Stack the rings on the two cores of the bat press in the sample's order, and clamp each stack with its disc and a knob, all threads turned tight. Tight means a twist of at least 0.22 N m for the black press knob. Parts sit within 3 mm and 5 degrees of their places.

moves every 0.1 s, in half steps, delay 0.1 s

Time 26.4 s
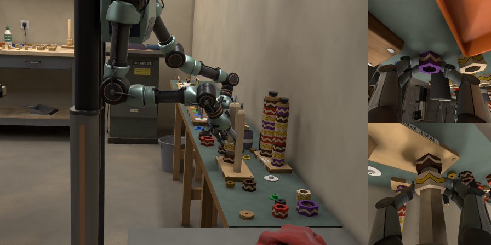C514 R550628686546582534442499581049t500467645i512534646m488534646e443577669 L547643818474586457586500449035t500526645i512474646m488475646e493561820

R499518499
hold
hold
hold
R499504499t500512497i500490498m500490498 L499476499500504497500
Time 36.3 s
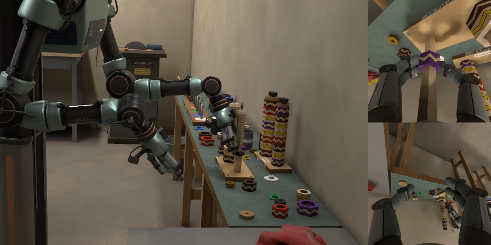C514 R496618578547582534442499582061t500460645i512539646m488539646e389572558 L553625657544587478544501590034t500526645i512474646m488475646e448574676

L497556500
L497538500
L499520501
hold
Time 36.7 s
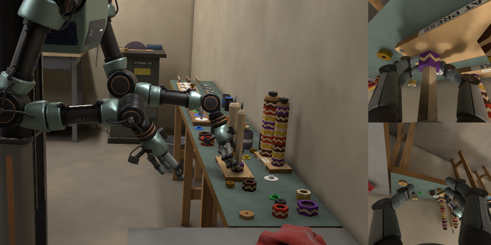C514 R496618578547582534442499582061t500460645i512539646m488539646e389572558 L553638657544587478544501590034t500526645i512474646m488475646e449573677

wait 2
L497502500t500485495i500512496m500513496
Lt500495499i500504499m500504499
Lt500501500i500499500m500499500
L496498501t500502500i500498500m500498500
L483486508t500503500i500497500m500497500
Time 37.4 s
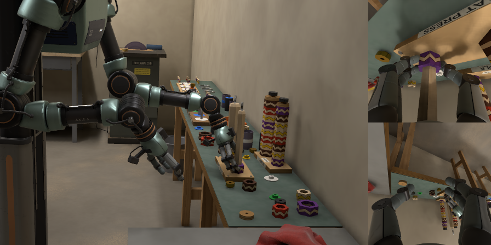C514 R496618578547582534442499582061t500460645i512539646m488539646e389572558 L553638657544587478544501590036t500527645i512474646m488474646e449573677

L467472517t500504500i500496500m500496500
L445456529501494499500t500512500i500488500m500488500
L429448541503486497500t500512500
L426456555504478496500t500509500
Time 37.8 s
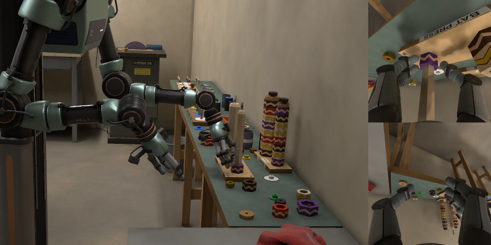C514 R496618578547582534442499582061t500460645i512539646m488539646e389572558 L547634661545587479543500591046t500532645i512469646m488469646e442576678

L432466571503472494500
L443480588505468493500
L460488598505468493500
L472496605503468494500
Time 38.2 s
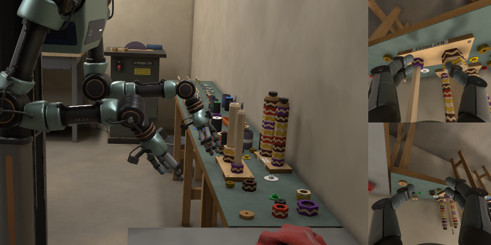C514 R496618578547582534442499582061t500460645i512539646m488539646e389572558 L534626675551586490525496597063t500541645i512460646m488461646e425578685

L482496607502468493500
L486498608500470494500
L490498607500472494500
L494500609500474494500
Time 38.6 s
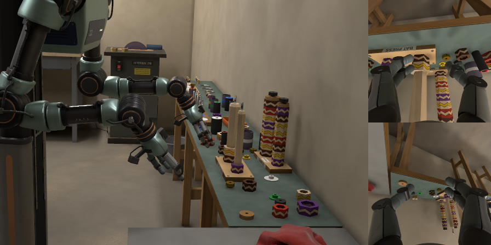C514 R496618578547582534442499582061t500460645i512539646m488539646e389572558 L530626697555583503503495600063t500541645i512460646m488461646e418576702

L494502609500474497500
L494504609500476497500
L497506606499478496500
L496512607497480497500
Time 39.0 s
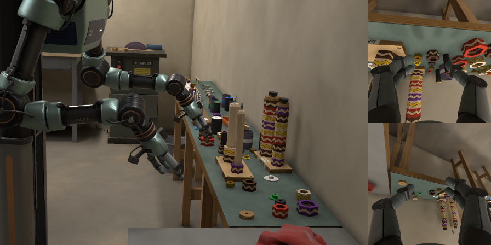C514 R496618578547582534442499582061t500460645i512539646m488539646e389572558 L529626720556582513484495599063t500541645i512460646m488461646e418569720

L496518605496480498500
L498528600496480498500
L499536593496480498500
L505546567497486500500
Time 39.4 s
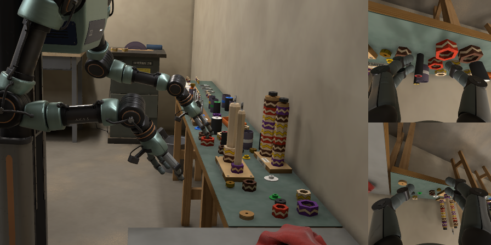C514 R496618578547582534442499582061t500460645i512539646m488539646e389572558 L529630743555582518470499595063t500541645i512460646m488461646e420562732

L509550536499492501500
L511546512500496500500
L508534503
L503518500
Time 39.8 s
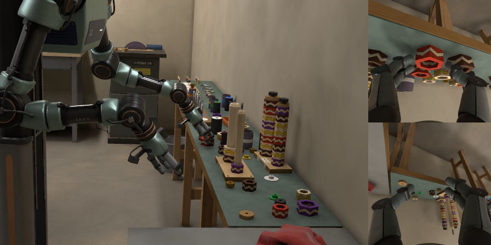C514 R496618579547582534442499582061t500460645i512539646m488539646e389572558 L531641753553582521463500593063t500541645i512460646m488461646e426564730

L500504500
hold
Li500499501
Lt500496500i500504501m500504500
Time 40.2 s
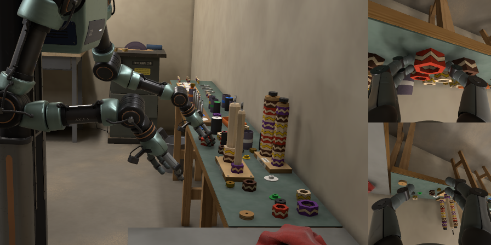C514 R496618578547582534442499582061t500460645i512539646m488539646e389572558 L532643753554582521463501593063t500541645i512460646m488461646e428565728

Lt500495500i500510501m500510500
L494502500501498501500t500495500i500506500m500505500
Lt500495500i500505500m500505500
Lt500500501i500505500m500499500
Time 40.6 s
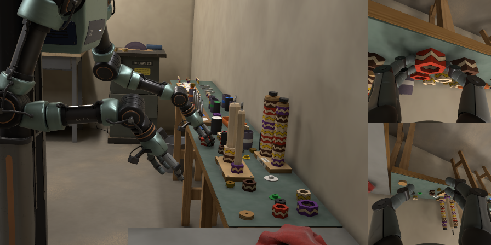C514 R496618578547582534442499582061t500460645i512539646m488539646e389572558 L532643753554582521462501593055t500537645i512464647m488466647e428565728

Lt500501500
Lt500501500
L496502501i500505500
L496500501i500505500
L496482501
L497460500t500499500i500501500m500501500
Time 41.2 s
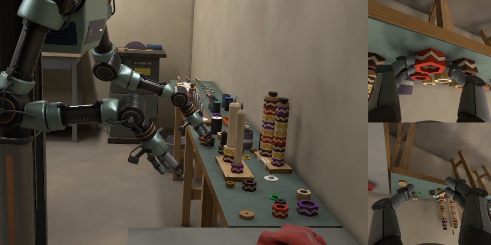C514 R496618578547582534442499582061t500460645i512539646m488539646e389572558 L532643753553582521462501593054t500537646i512466647m488465647e428565728

L502428493500506500500t500488498i500507499m500508499
L503408483499512501500t500477494i500514496m500516496
L508402465499518501500t500471491i500522494m500523495
L515408448500522500500t500479493
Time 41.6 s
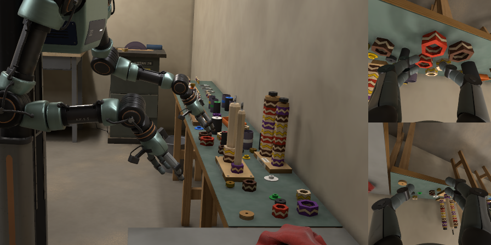C514 R496618579547582534442499582061t500460645i512539646m488539646e389572558 L532630752554582519466500594039t500528644i512472646m488471646e424560735

L518420440500524500500t500512504i500492503m500492503
L513450461t500520507
L505482485
Li500493501
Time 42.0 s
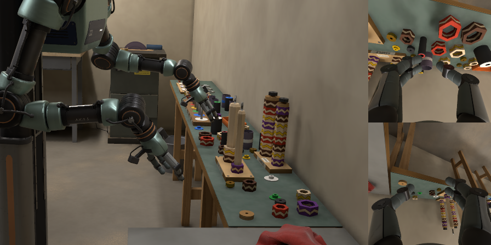C514 R496618578547582534442499582061t500460645i512539646m488539646e389572558 L535615741555583511479500598034t500526644i512475646m488474646e424555740

hold
Lt500502500i500497500m500498500
L493508504t500510500i500489500m500490500
L488522514500498500500t500511500m500489500
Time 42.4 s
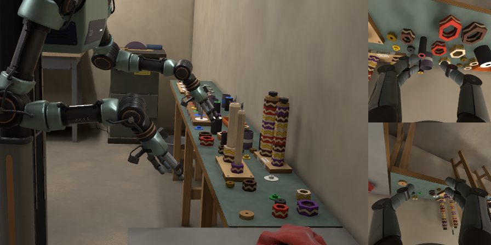C514 R496618579547582534442499582061t500460645i512539646m488539646e389572558 L535615741556582511479501598044t500531645i512470647m488470647e424556740

L481538523500494500500t500509500m500491500
L478548529501492499500
L476556533501490499500
L476558536501490499500
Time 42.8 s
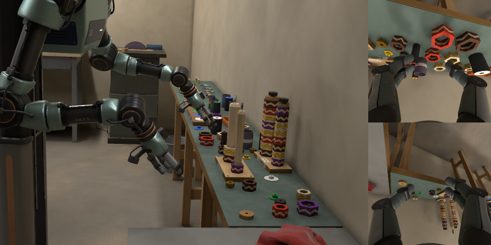C514 R496618578547582534442499582061t500460645i512539646m488539646e389572558 L532624747555582514475500597063t500541645i512461647m488461647e423556739

L482556530501490499500
L491554522500492500500
L502546511
L507542505
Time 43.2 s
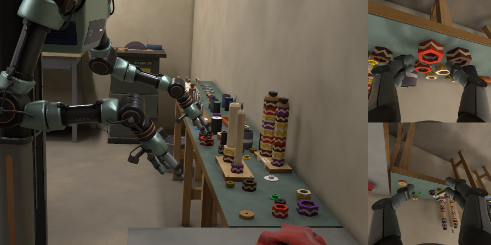C514 R496618578547582534442499582061t500460645i512539646m488539646e389572558 L529636753554582517469501595063t500541645i512461647m488460647e423560735

L507532502
L506522500
L501512499
hold
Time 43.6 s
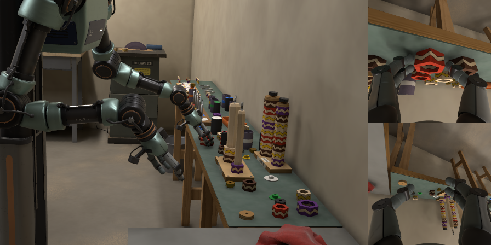C514 R496618578547582534442499582061t500460645i512539646m488539646e389572558 L531643753554582517469500595063t500541645i512461647m488460647e427563730

Li500499500
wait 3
L499498501501500499500t500493500i500505500m500507500
Lt500490500m500510500
Lt500495500m500505500
Lt500495500i500505500m500505500
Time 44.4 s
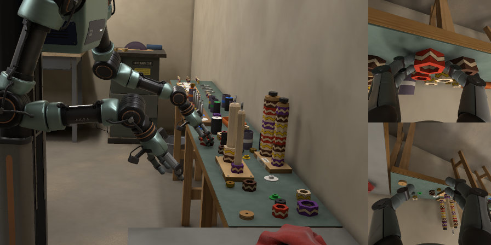C514 R496618578547582534442499582061t500460645i512539646m488539646e389572558 L531643754555582517469500595056t500536646i512463647m488465647e427564730

Lt500501500i500505500m500500499
Li500505500
Lt500495499i500503500m500504499
L497496500t500483496i500510498m500512498
L497480500t500473492i500517496m500520496
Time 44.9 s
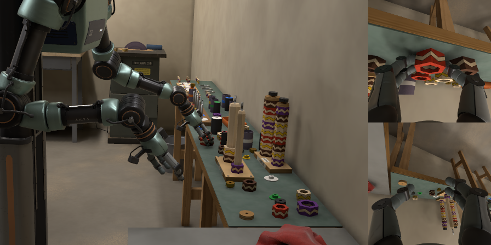C514 R496618578547582534442499582061t500460645i512539646m488539646e389572558 L531643754555582518469500595053t500536646i512466647m488466646e427564730

L500456497t500471491i500521495m500522495
L503426492500506500500i500521495m500523495
L505408482500512500500t500474492m500522495
L510404464500516500500t500475492i500520495
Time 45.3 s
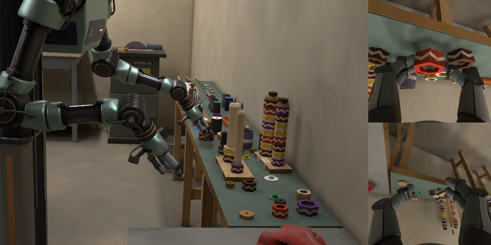C514 R496618579547582534442499582061t500460645i512539646m488539646e389572558 L531637753555582517469500595049t500533645i512466646m488466646e424561734

L516406447499520501500m500521495
L521416437499522501500t500476493i500519496
L524418432499522501500m500520495
L521420431499522499500i500518496
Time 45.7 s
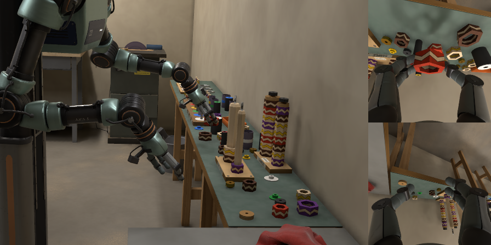C514 R496618579547582534442499582061t500460645i512539646m488539646e389572558 L534616743556582509484500599049t500533645i512466646m488466646e424554742

L520418430499524499500
L518416431500524500500
L520416433500524500500
L520414433499524499500
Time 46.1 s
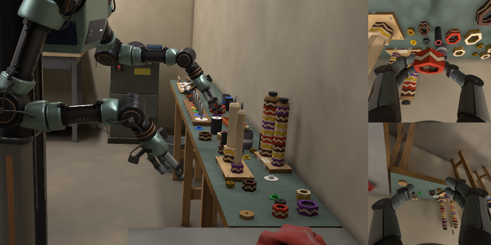C514 R496618578547582534442499582061t500460645i512539646m488539646e389572558 L539600729557582500500501600049t500533645i512466646m488466646e427552743

L518418431499524499500
L517420430500524500500
L518424426500524500500
L522432417500526500500
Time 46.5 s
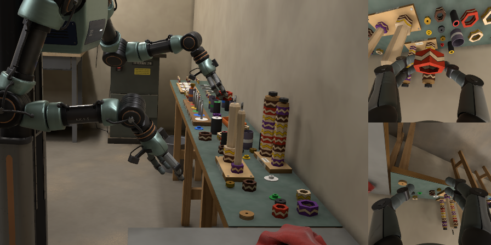C514 R496618578547582534442499582061t500460645i512539646m488539646e389572558 L542585717556582491515501599049t500533645i512466646m488466646e435553741

L522446412500528500500
L520468416501526499500
L520486421501522499500
L515498440501514499500t500477494
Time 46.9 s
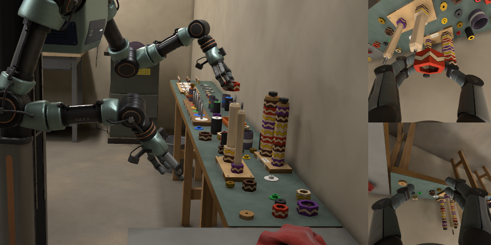C514 R496618578547582534442499582061t500460645i512539646m488539646e389572558 L547572697553582479535500594049t500533645i512466646m488466646e448562726

L510502455500508500500
L504502477500504500500
hold
hold
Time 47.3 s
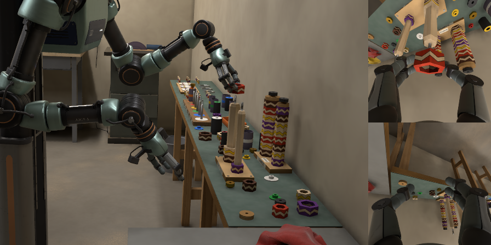C514 R496618578547582534442499582061t500460645i512539646m488539646e389572558 L550573687552582476542500591049t500533645i512466646m488467646e453566713

hold
hold
L496498498
L496496498
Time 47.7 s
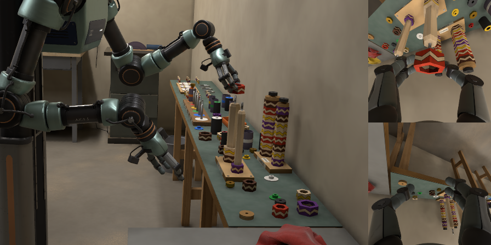C514 R496618578547582534442499582061t500460645i512539646m488539646e389572558 L550573688552582476542500591049t500533645i512466646m488467646e453566713

hold
hold
hold
L497524500499502499500
L500550500496502498500
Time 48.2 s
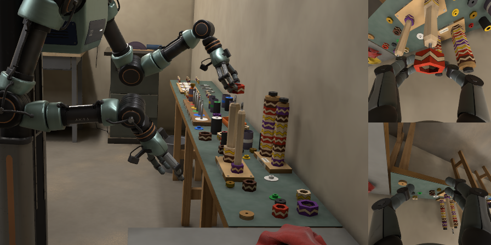C514 R496618578547582534442499582061t500460645i512539646m488539646e389572558 L550573687552582476542500591049t500533645i512466646m488467646e453566714

L499558499
L497550500
L497550500
L499560499
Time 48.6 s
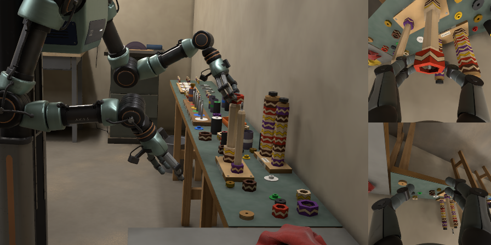C514 R496618578547582534442499582061t500460645i512539646m488539646e389572558 L550583687552581474543501590049t500533645i512466646m488467646e448569713

L499578499
L497594500
L497604500
L499604499501500499500
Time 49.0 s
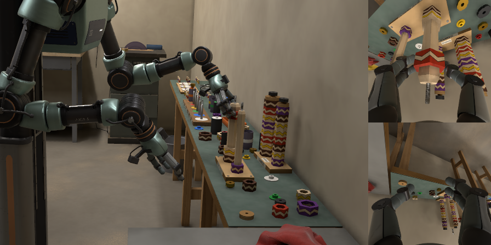C514 R496618578547582534442499582061t500460645i512539646m488539646e389572558 L550599687552581474543502590049t500533645i512466646m488467646e443571709

L497592497
L499574499
L497556500
L499540499
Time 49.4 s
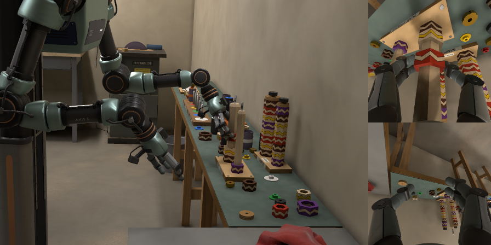C514 R496618578547582534442499582061t500460645i512539646m488539646e389572558 L550619687552581474543501590049t500533645i512466646m488467646e440573705

L499518499
hold
hold
hold
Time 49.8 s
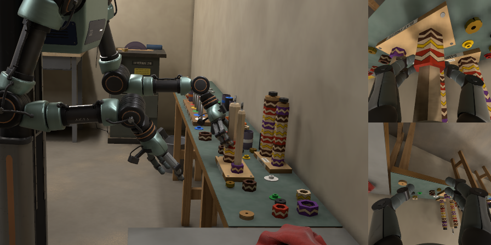C514 R496618578547582534442499582061t500460645i512539646m488539646e389572558 L550624687552581474543501590049t500533645i512467646m488467646e440574703

R513502502t500502500i500498500m500498500 L499502499t500488498i500509499m500510499
R528504504t500508500i500494500m500494500 Lt500499500i500500501m500501500
R544508506t500503500i500498500m500498500 Lt500501500i500498500m500498500
R552510506500502500500t500510499i500493499m500493499 L497498500t500502500i500497500m500497500
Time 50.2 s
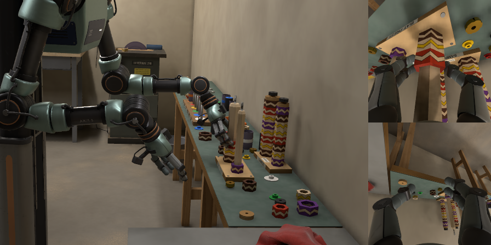C514 R499619579547582534442499582058t500462645i512538646m488537646e392573559 L550624687553581474543501590051t500534646i512466647m488466646e440574703

R559512508t500498500i500501500m500501500 L486488505t500503500i500496500m500496500
R562512508500502500500i500501500m500501500 L471476513t500508500i500493500m500493500
R562512508500504500500t500495501 L460466521t500509500i500493500m500493500
R562510508 L456464532500496500500t500507500
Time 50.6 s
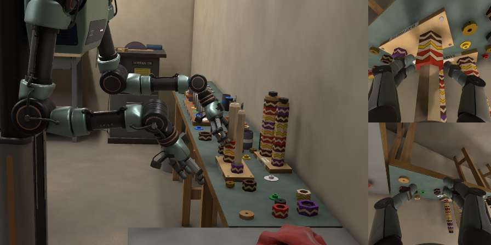C514 R513622580547582533443499582053t500464645i512535646m488535646e404577563 L547622689552581474543501590062t500540646i512461647m488461646e437574706

R561510509 L464474555500492500500
R559510508499502499500 L473488577500486500500
R553510508 L480498593500482500500
R546508506 L484504597500482500500
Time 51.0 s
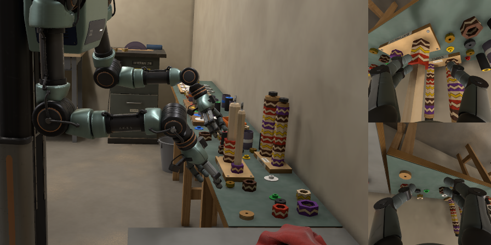C514 R526625582548582532445499583056t500463645i512536646m488536646e417578566 L540618702554581478536501593070t500545646i512457647m488457646e430570718

R534506504 L485504590500484500500
R527504502500502500500 L487502583500486500500
R514502501 L488502566500490500500
L493500548501494499500
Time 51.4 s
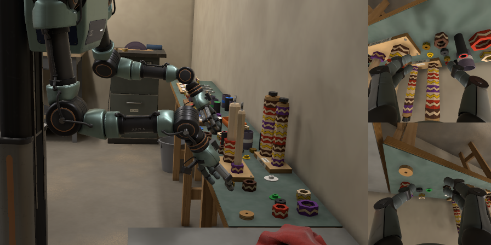C514 R533626583548582532445499584056t500463645i512536646m488536646e425578568 L538619720556582484526501597070t500545646i512457647m488457646e426562732

L493500525
hold
L499498499
hold
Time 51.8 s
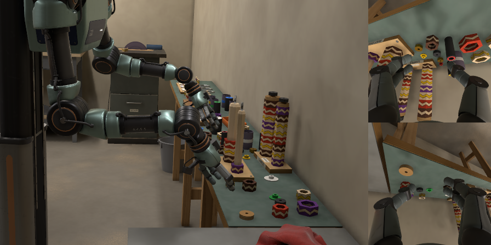C514 R533626583548582532445500584056t500463645i512536646m488536646e425578568 L537619725556581485524501597070t500545646i512457647m488457646e425559736

B501500500
B507504500
B518511500
B531520500
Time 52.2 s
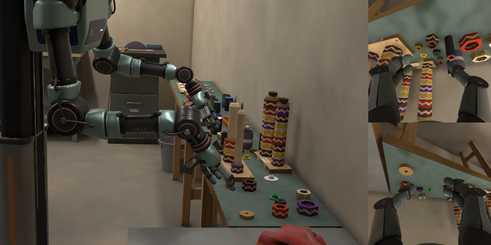C514 R534626583548582532445500584056t500463645i512536646m488536646e426578568 L538619725556581486524500597070t500545646i512457647m488457646e426559736

B542527500
B549532500
B552533500
B551532500
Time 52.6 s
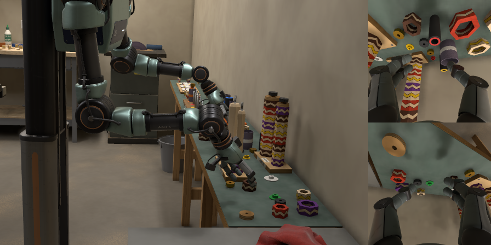C514 R553626594548582532445500584056t500463645i512536646m488536646e442577577 L557619737556581486524500597070t500545646i512457647m488457646e443559745

B547529500
B538524500
B528518500
B515510500
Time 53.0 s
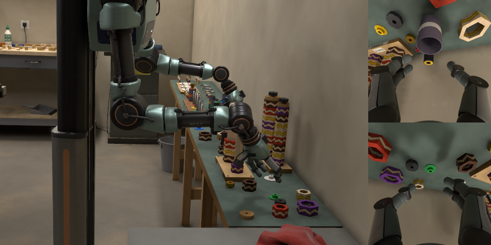C514 R572626605548582532445499584056t500463645i512536646m488536646e462578589 L577620748556582485524501597070t500545646i512457647m488457646e463559757

hold
hold
hold
hold
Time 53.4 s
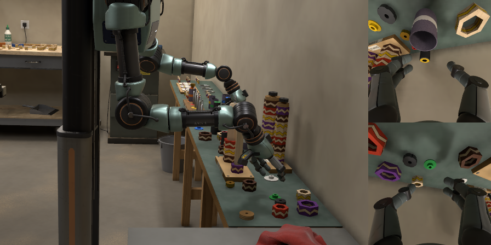C514 R574626607548582532445500584056t500463645i512536646m488536646e466578591 L578619749556581485525501597070t500545646i512457647m488457646e466559760

hold
hold
hold
hold
